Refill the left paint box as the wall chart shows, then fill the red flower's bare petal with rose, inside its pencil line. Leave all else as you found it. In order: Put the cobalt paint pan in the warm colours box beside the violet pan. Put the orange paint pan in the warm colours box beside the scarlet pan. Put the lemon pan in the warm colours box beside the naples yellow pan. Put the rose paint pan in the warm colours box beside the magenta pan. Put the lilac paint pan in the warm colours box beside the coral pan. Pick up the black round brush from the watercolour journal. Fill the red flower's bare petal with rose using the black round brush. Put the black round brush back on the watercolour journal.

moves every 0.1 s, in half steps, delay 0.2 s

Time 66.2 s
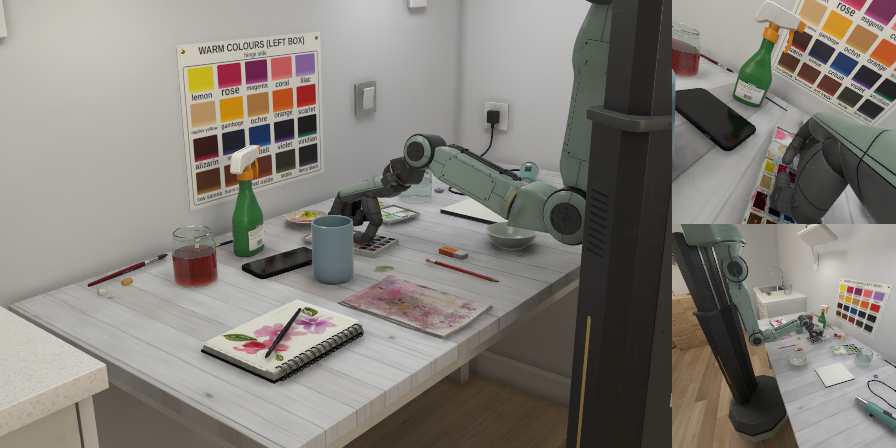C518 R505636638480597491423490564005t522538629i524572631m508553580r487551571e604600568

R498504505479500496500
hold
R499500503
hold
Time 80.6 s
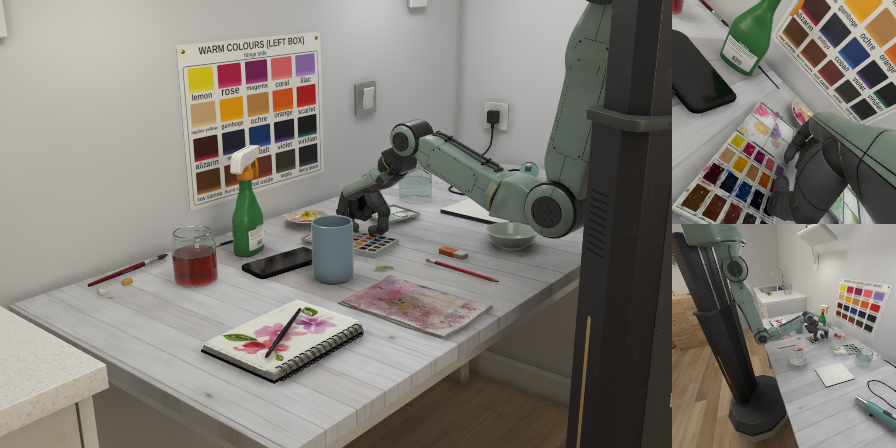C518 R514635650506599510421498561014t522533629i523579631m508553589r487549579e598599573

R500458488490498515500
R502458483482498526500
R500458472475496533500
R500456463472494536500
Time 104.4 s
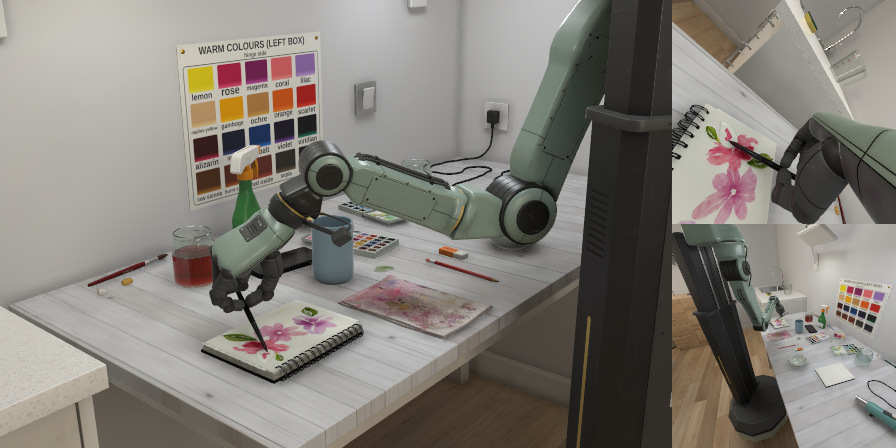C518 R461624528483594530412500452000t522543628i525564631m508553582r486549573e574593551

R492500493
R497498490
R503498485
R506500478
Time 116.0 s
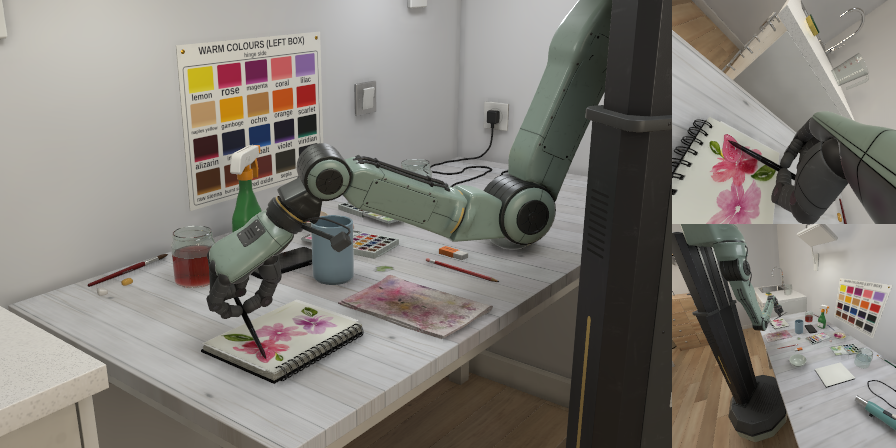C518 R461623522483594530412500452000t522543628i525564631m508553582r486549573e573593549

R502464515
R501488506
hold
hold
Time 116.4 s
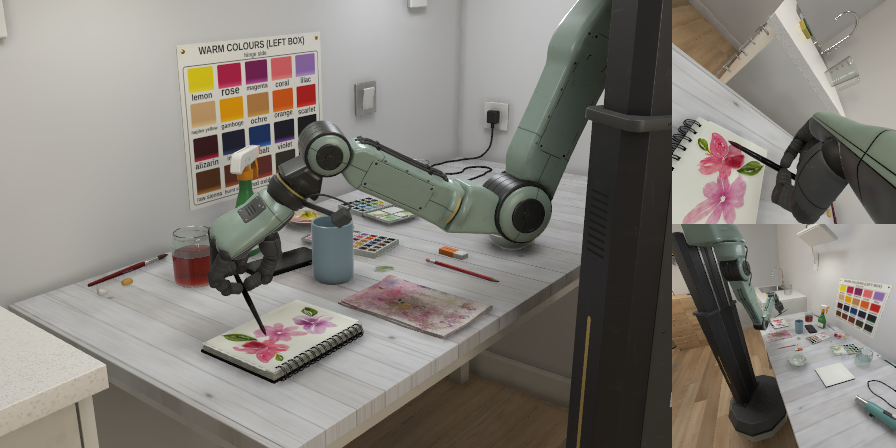C518 R461616525483594530412500452000t522543628i525564631m508553582r486549573e572592550

R504504500496506497500
R512508500494510497500
R514512501491514496500
R515514503488518495500
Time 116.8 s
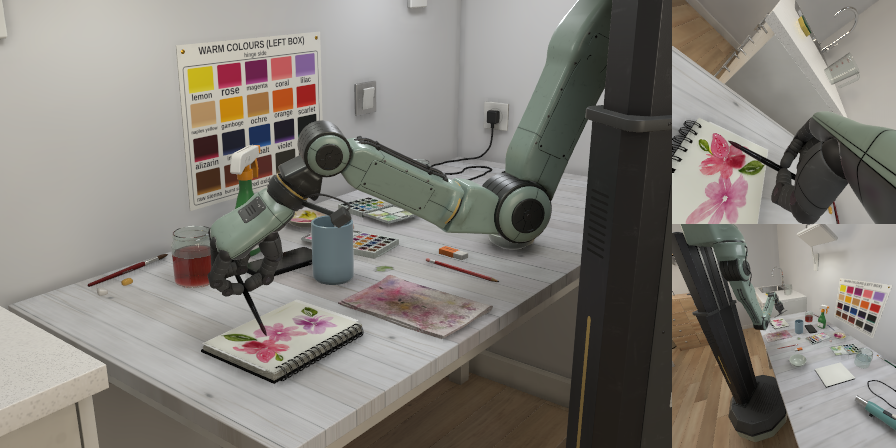C518 R463617525486595528411500455000t522543628i525564631m508553582r486549573e572592550

R517514502485520494500
R518516504481524495500
R518516504479526496500
R520516503479528496500
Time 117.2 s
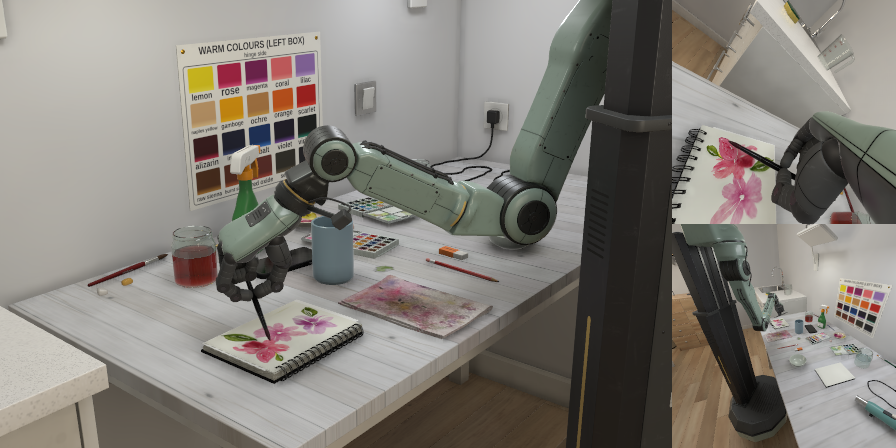C518 R466621525493598518405499470000t522543628i525564631m508553582r486549573e575594551

R520516503480528497500
R519518505478528498500
R518518504477528499500
R518520504478528501500
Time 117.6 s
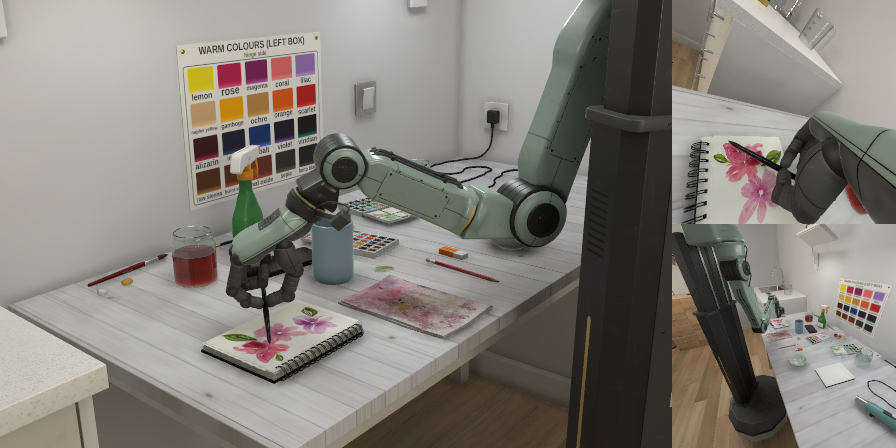C518 R471624525498600503400498491000t522543628i525564631m508553582r486549573e580596553

R518520504480526502500
R518520504483524503500
R515518503486520503500
R513518502488516502500
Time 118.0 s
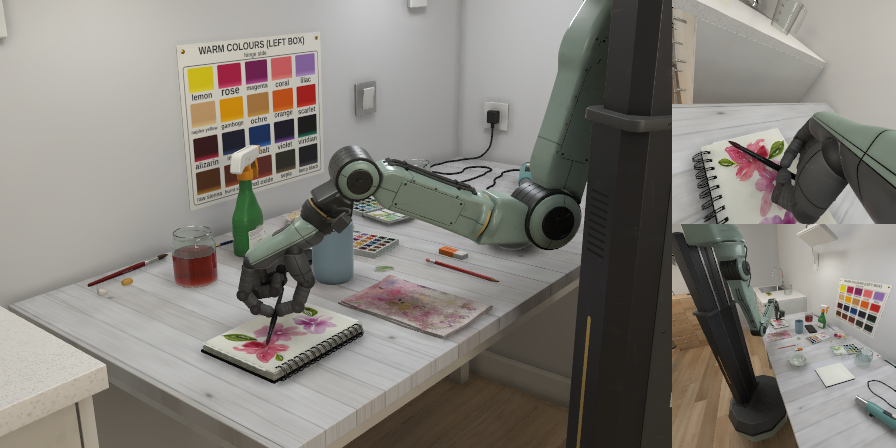C518 R475629525496599488401497512000t522543628i525564631m508553582r486549573e587598555

R510520501489514501500
R508518502492510502500
R507516501497506502500
R503514501498502501500
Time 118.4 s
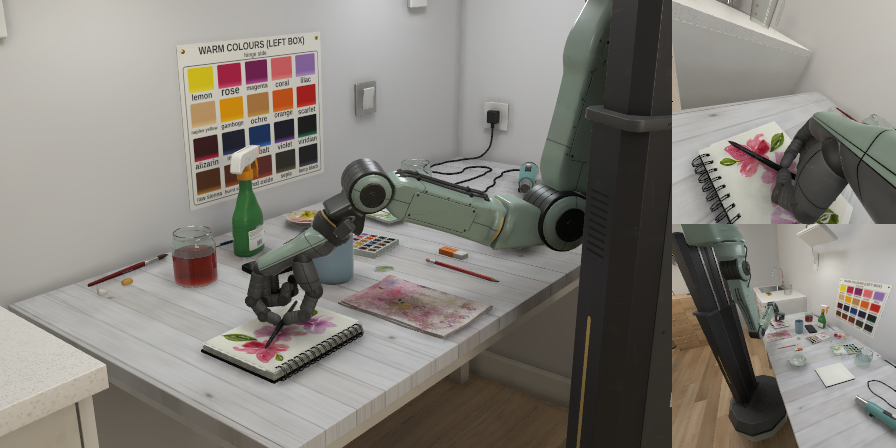C518 R477633525492598480403497523000t522543628i525564631m508553582r486549573e592599557

R500510500
R500508500
hold
R500502500
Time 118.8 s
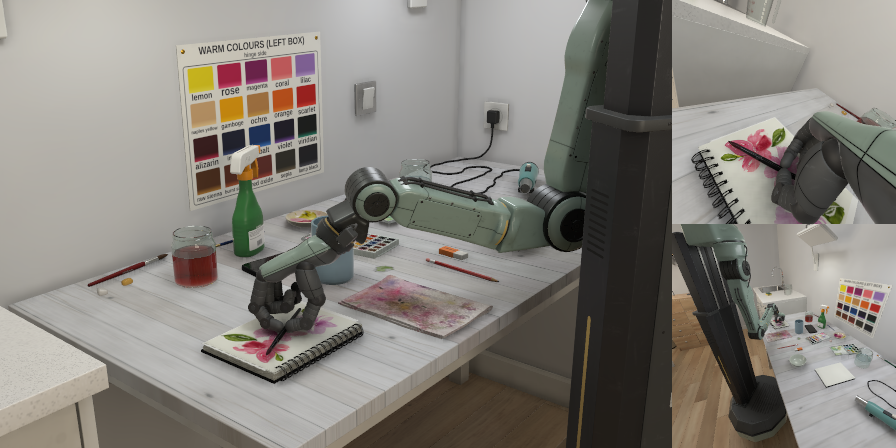C518 R477635525492598480403497524000t522543628i525564631m508553582r486549573e594599557

hold
hold
Rt501502499i500498499
Rt500501500i500499500
Rt500499500i500501500
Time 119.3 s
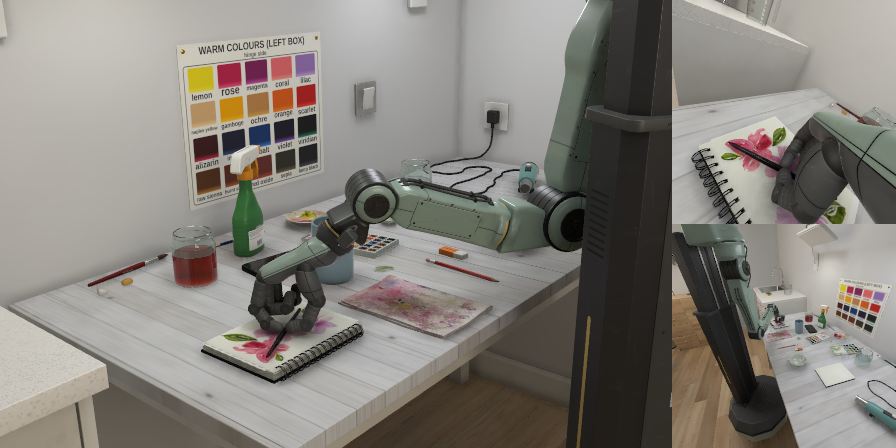C518 R477636525492598480403497524000t522543628i525564631m508553582r486549573e594599557

hold
Rt500498500i500502500
hold
Rt500497500i499503500
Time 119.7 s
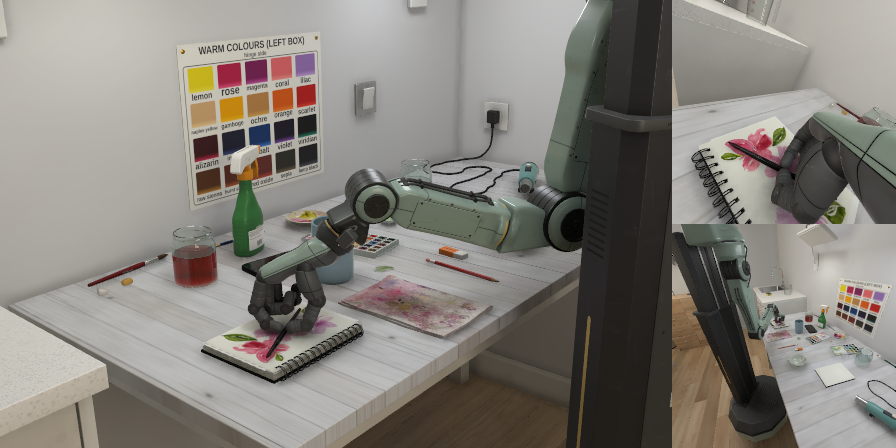C518 R477636525492598480403497524000t522541628i525566631m508553582r486549573e594599557

Rt500494500i499509500m500500503r500499503
Rt500491501i499512499r500499505
Rt500490501i499512499m500501504r500499505
Rt500494501i499507500m500500505
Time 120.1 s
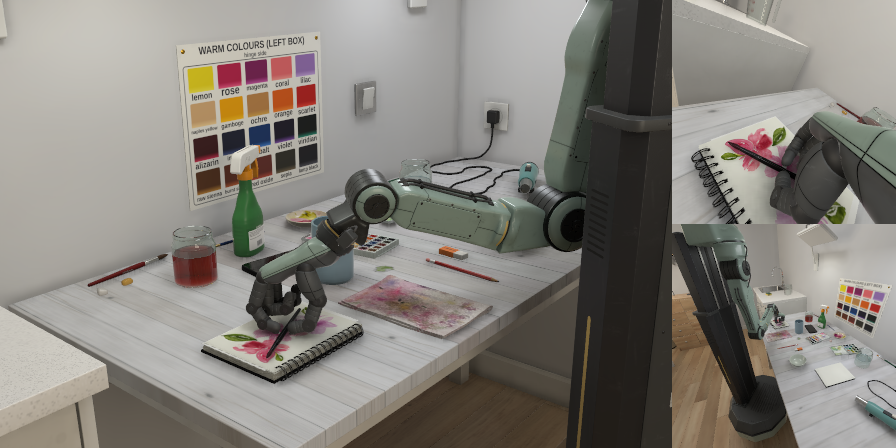C518 R477636525492598480403497524011t522534629i524576630m508553585r486548577e594599557

Rt500497500r500500502
R500498500t500498499
R502486499
R503468501t500500499
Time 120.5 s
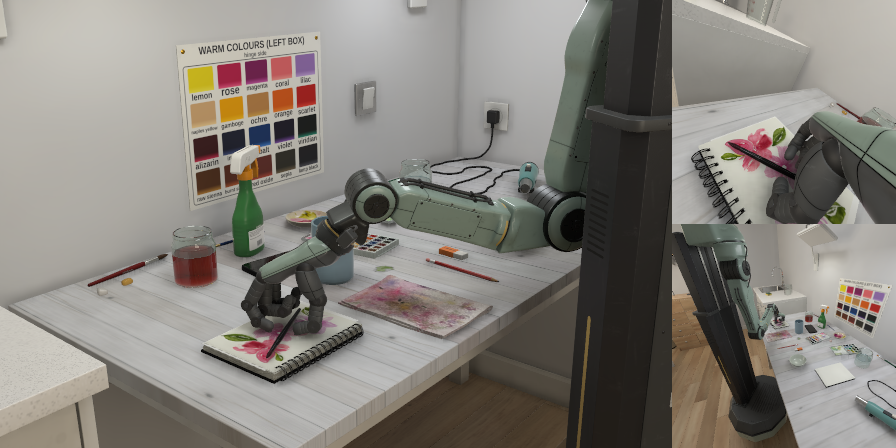C518 R477636525492598480403497524018t522530629i523581631m508553589r486548579e594599557

R508450502t500502501
R516438505
R525426507
R530420508t500501500
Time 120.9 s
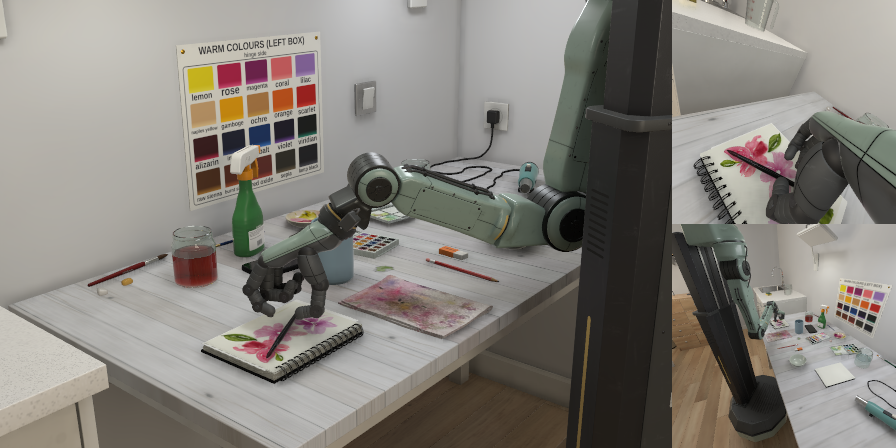C518 R479625526491597480403496524017t522530629i523581631m508553589r486548579e593599557

R533422509
R534430508
R529446507
R522460506
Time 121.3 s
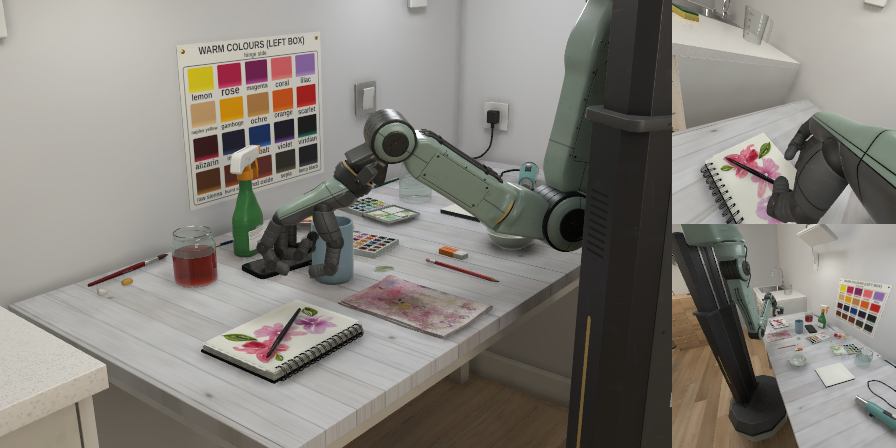C518 R486609528491597480403496524016t522531629i523581631m508553589r486548579e593599557

R511478503
hold
R500500500
hold
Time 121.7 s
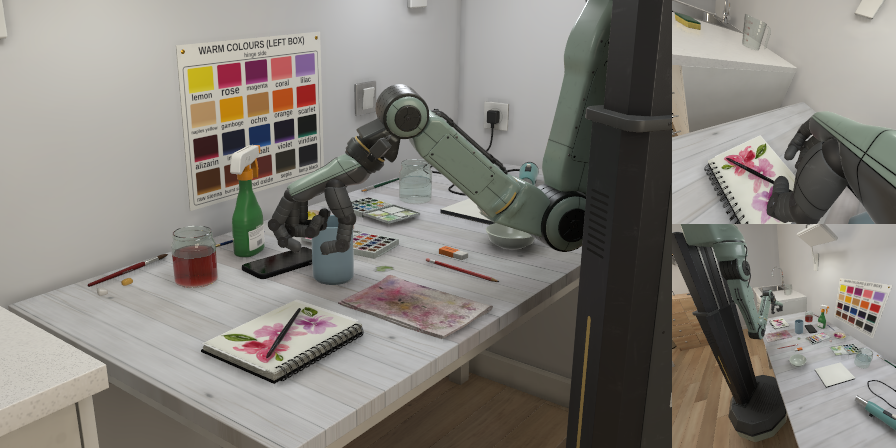C518 R489603529491598480403496524016t522531629i523581631m508553589r486548579e592599556

hold
hold
hold
hold
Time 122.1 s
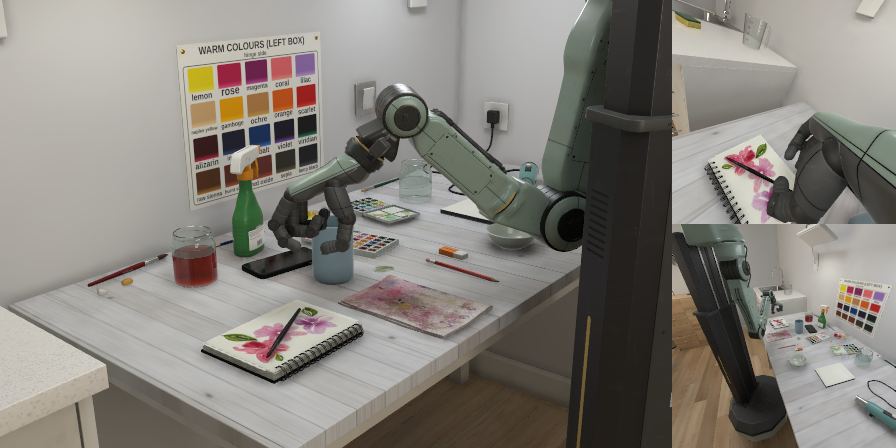C518 R489603529492598480403497524016t522531629i523581631m508553589r486548579e592599556

hold
hold
hold
hold
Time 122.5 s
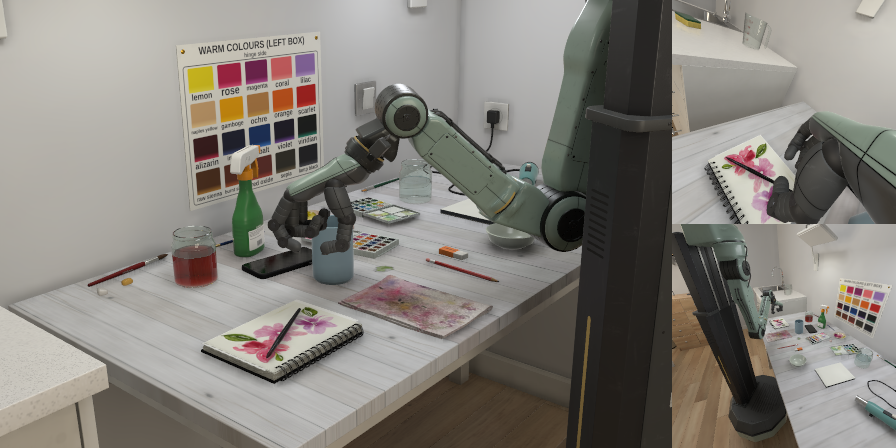C518 R489603529492598480403497524016t522531629i523581631m508553589r486548579e592599556

done
